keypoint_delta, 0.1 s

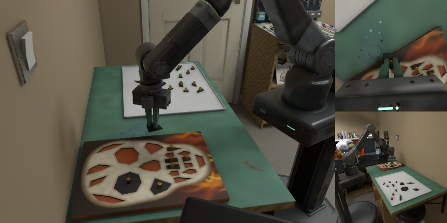R -51 503 776, 0 100 0, 95 0 -33, 11. Base. Camera 571, 0 51 86, 100 0 0

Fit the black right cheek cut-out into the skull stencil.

R500510456509500490491500505 B500500500
